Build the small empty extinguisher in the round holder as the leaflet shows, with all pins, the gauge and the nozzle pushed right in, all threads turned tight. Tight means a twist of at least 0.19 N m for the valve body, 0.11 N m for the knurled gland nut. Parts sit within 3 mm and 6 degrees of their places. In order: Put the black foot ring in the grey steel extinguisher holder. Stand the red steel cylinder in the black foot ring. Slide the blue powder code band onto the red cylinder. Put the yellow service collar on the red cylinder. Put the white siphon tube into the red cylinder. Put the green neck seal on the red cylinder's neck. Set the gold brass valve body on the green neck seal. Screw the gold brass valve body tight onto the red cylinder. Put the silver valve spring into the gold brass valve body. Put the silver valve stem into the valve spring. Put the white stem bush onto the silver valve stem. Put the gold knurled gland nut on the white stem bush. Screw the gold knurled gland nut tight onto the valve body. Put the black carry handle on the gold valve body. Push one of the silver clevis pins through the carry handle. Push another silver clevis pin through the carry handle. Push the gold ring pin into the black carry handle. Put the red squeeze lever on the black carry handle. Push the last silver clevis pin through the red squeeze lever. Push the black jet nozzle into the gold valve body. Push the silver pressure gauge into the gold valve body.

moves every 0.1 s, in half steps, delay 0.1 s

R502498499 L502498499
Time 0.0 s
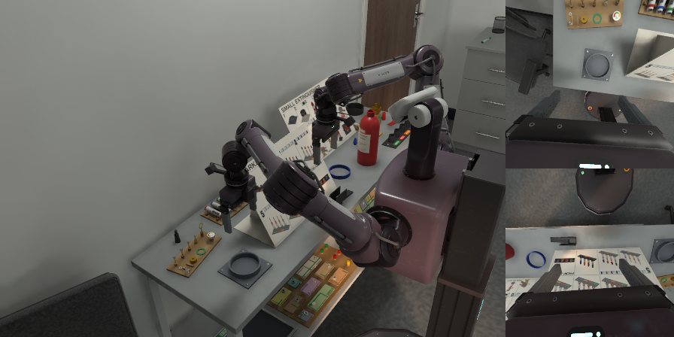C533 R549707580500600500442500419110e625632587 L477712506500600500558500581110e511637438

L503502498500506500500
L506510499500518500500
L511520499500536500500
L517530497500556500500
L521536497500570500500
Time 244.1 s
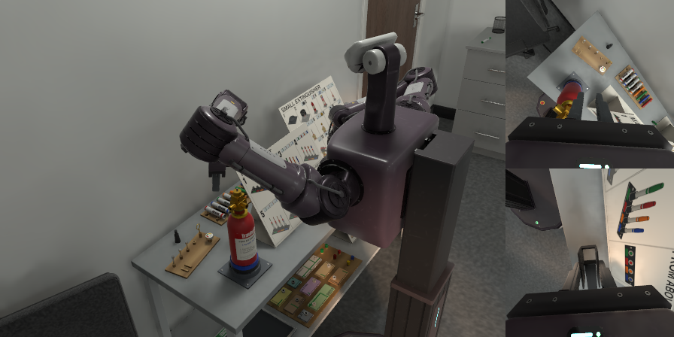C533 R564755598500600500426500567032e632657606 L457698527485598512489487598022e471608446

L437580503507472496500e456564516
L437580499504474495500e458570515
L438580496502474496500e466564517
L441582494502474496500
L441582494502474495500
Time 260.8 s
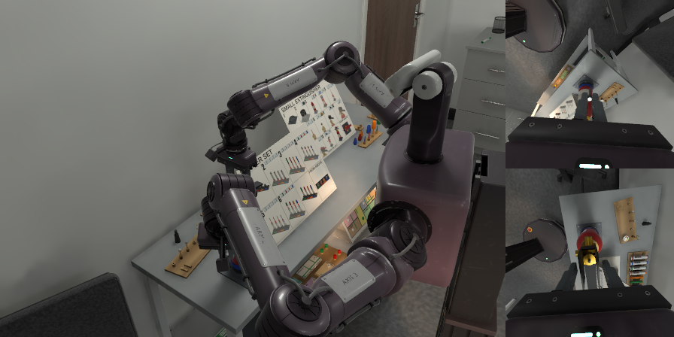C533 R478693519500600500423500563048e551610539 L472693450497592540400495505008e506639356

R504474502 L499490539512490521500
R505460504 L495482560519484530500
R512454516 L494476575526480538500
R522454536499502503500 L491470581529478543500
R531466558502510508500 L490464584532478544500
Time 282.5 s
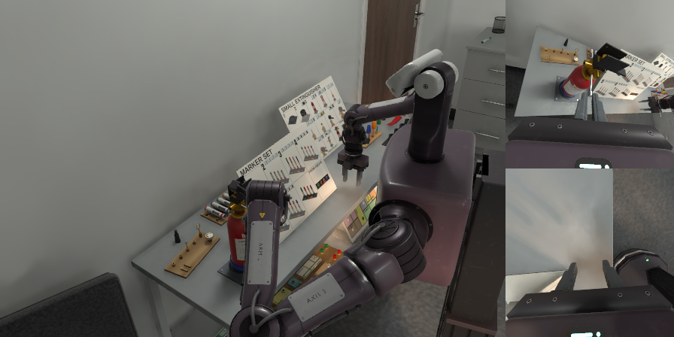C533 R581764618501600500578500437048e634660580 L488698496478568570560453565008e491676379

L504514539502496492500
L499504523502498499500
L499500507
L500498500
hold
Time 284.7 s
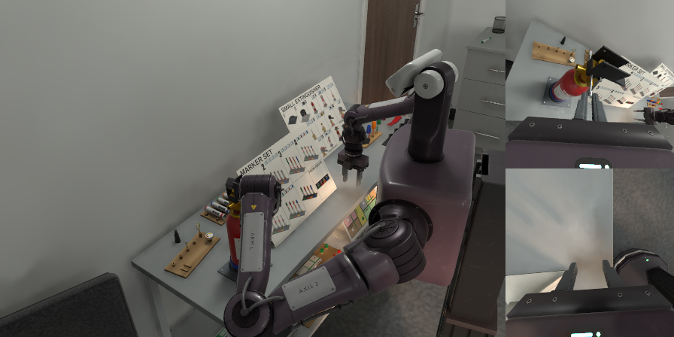C533 R581764618501600500578499437048e634660579 L485701507477568570554449567008e488680390

L510500490
hold
L504498495
hold
hold
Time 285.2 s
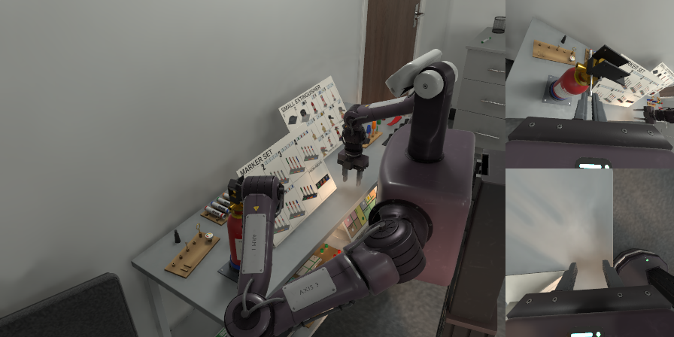C533 R581764618501600500578499437048e634660579 L487701506477568570554449567008e488680389

hold
hold
L501498497502498499500
L499498498
L496498500
L495498503501500502500
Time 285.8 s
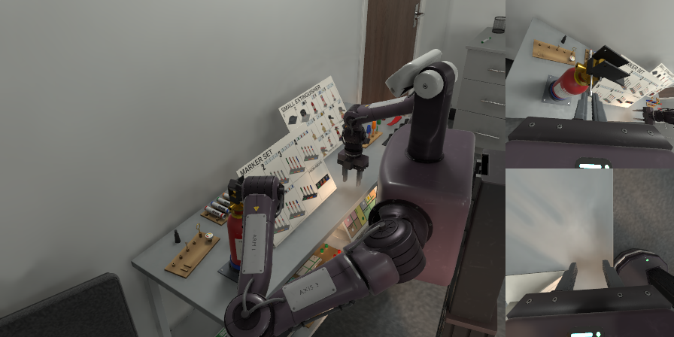C533 R581764618501600500578499437048e634660579 L486701506477568570553448567008e488680389

L495498503
L496500500
L497500499
L499498498
hold
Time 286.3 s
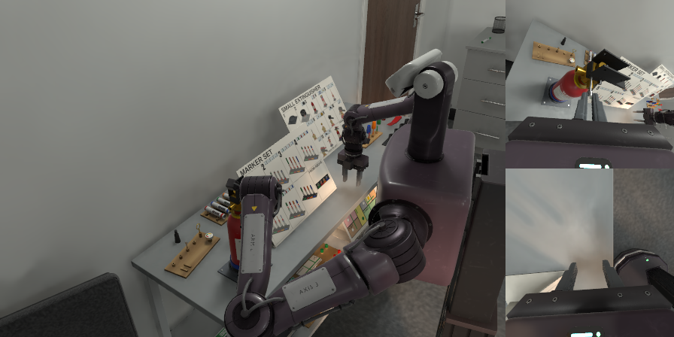C533 R581764618501600500578499437048e634660579 L485701507476567570553449567008e488680390

hold
hold
L498498501
L495498503
L490498506e496492505
L487498510500500500500e495490512
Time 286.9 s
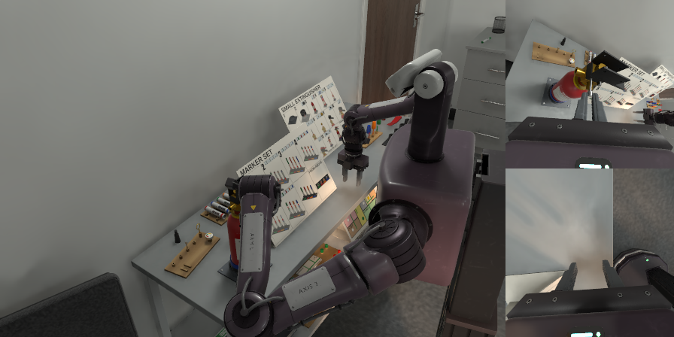C533 R581764618501600500578499437048e634660579 L484701508476567570553449567008e488680391

L485500511e496498514
L485498511
L488498507
L491498505500500500500
L495498503
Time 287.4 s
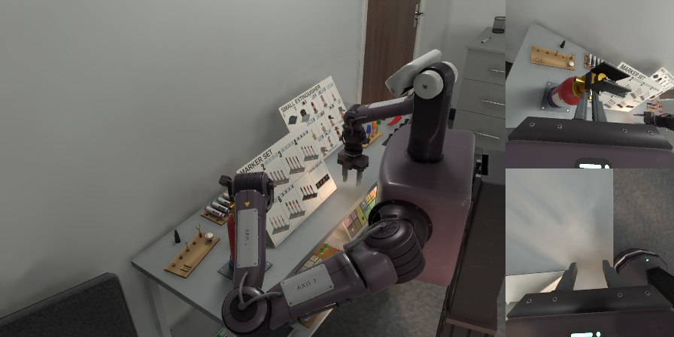C533 R581764618501600500578499437048e634661579 L480701511477568570553449567008e487679393

hold
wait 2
L501498497500500500510
L501498497500500500505
hold
hold
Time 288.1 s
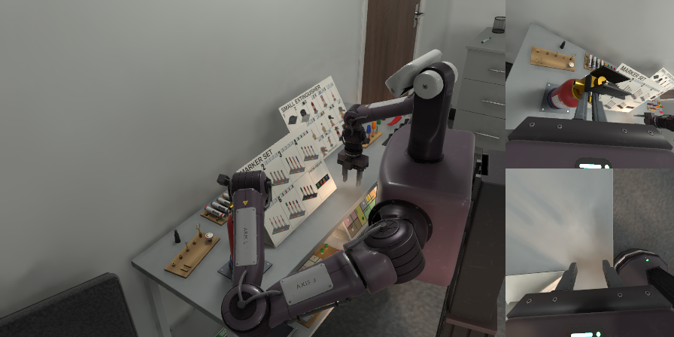C533 R581764618501600500578499437048e634661579 L479701512477568570553449568013e487679394

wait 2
L502496495
L503492489
L506484478
L506476467504502502500
L503486457510502510500
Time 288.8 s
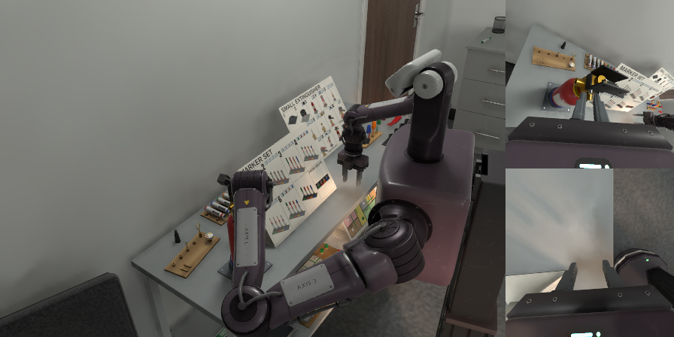C533 R581764618501600500578499437048e634661579 L480698508476567571554449567013e487678390

L498510451518504520500
L495534450522504527500
L495554455523502528500
L498564460524502526500
L501570461522502527500
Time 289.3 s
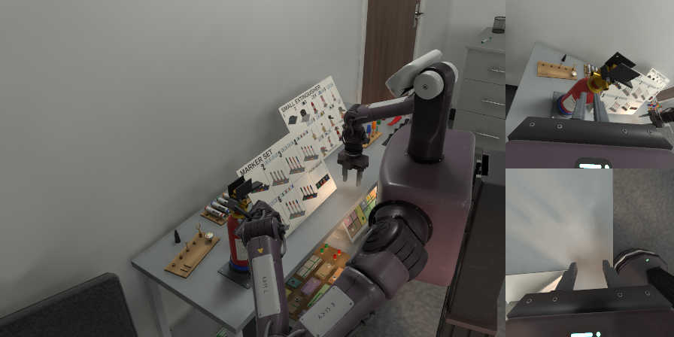C533 R581764618501600500578500437048e634661579 L479706497467549581566451557013e500684368

L503574457521500529500
L509574447522498531500
L515574437521496534500
L525566426518494536500
L535554420516492537500e536506478
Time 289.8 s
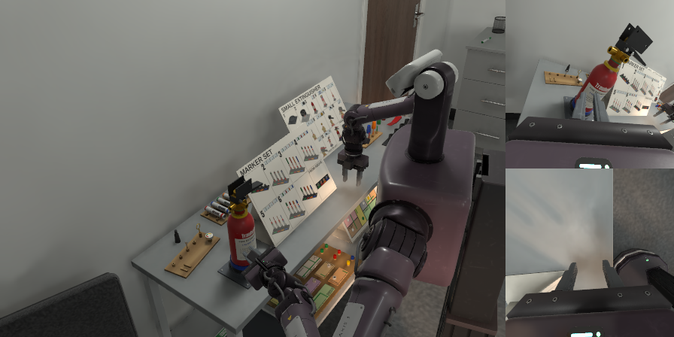C533 R581764618501600500578499437048e634660579 L483727481455520587579464549013e520687350

L544534423512492537500
L545516433507492537500
L534502455504492532500
L522494478502492524500
L510494494501494513500
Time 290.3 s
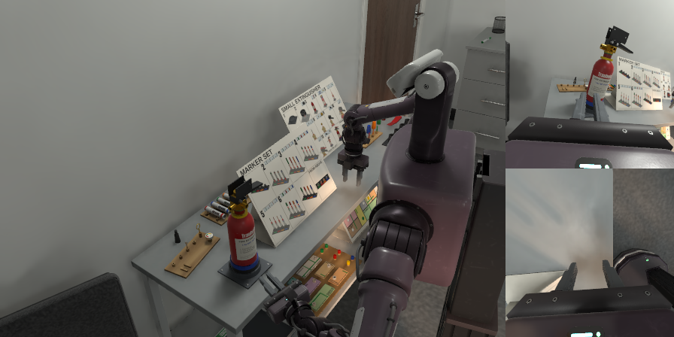C533 R581764618501600500578500437048e634660580 L493731467446500584583487554013e527688347

hold
hold
hold
L502498496
B502495493
B507484478
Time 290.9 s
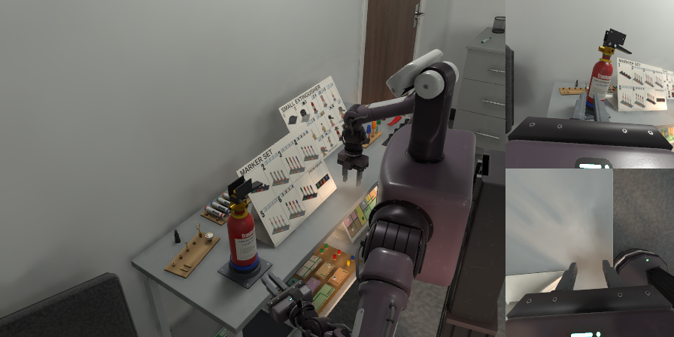C533 R581764618501600500577499437048e634660580 L494731467445499583583488555013e527689348

B512471461
B515460448
B517455441
R504502502500500500500 B517456442
B514463450
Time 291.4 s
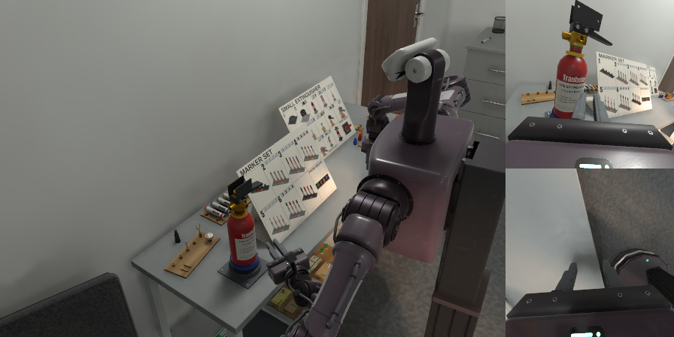C533 R616765641501600500564499423048e660660593 L501731511462499593592488537013e510689386

R500492491 B510475465
B505488483
B505493489
B511487478
B519475460
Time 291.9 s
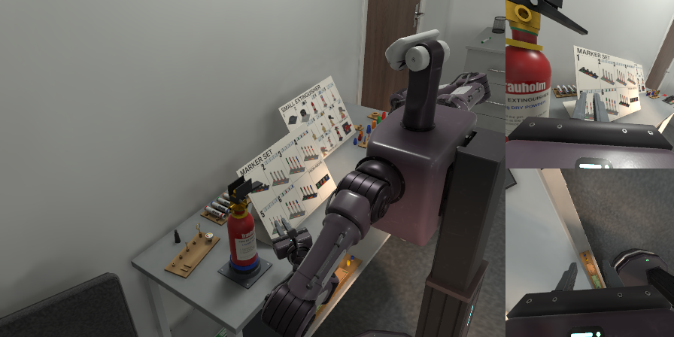C533 R633762647501600501556500417048e673660596 L506731527471499596595488528013e504689405

B525464447
B528459441
B528461443
B523468452
B516479467
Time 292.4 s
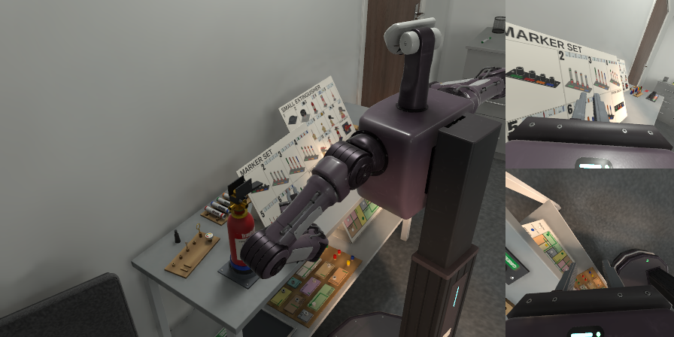C533 R667765663501600499539499408048e693660603 L519731570490500599599488510013e494689443

B507491485
hold
hold
L500500500
hold
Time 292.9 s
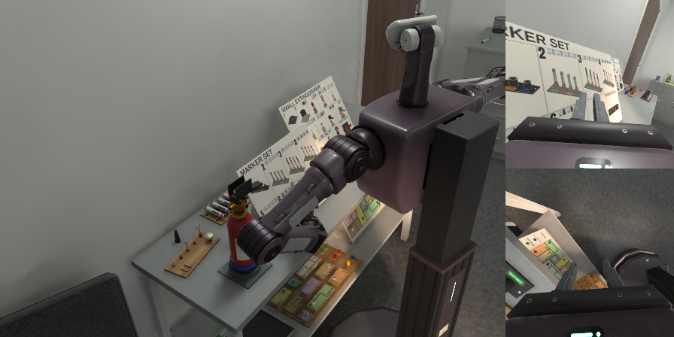C533 R674763662501600500535500406048e700660603 L523731576494499600599488506013e492689456

hold
hold
hold
hold
hold
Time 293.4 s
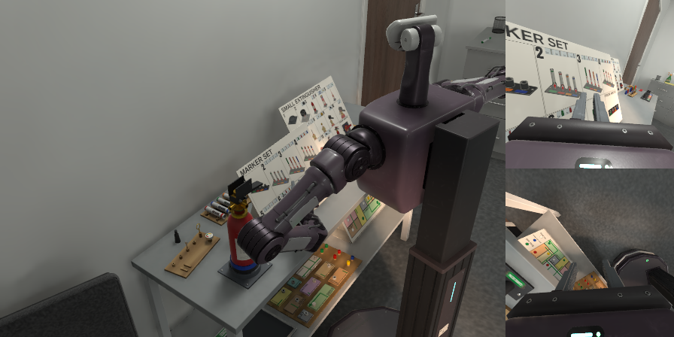C533 R674764663501600500535499406048e700660604 L523731577494499600599488506013e492689456

L496486505498500505523
L491470512495502512500
L485448522492502518500
L480430530488502527500
L474418535485504534500
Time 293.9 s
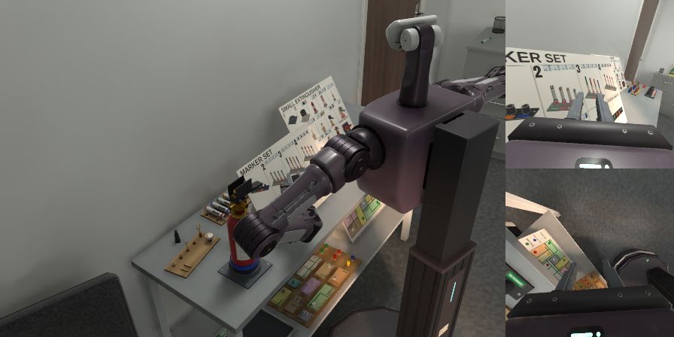C533 R674764663501600500535499406048e700660604 L520720582495505600600503505036e488682456

L469416538483508539500
L466418542482510545500
L463422544479512549500
L457430545476518555500
L449438545474522560500
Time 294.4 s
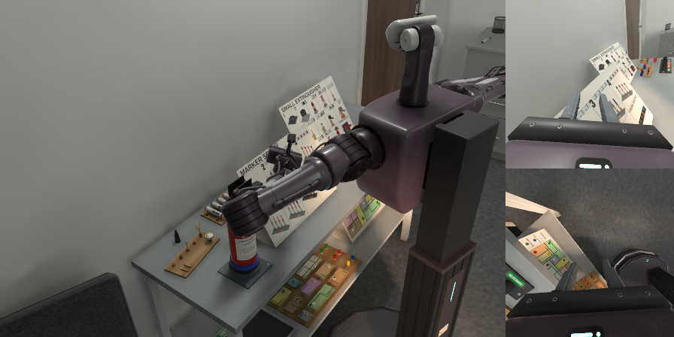C533 R674764663501600500535499406048e700660604 L510699594500523597589545489036e484665457

L442454540473524566500
L441468533471530567500
L440482527471536567500
L440496520472538564500
L440510511475544562500e482502561
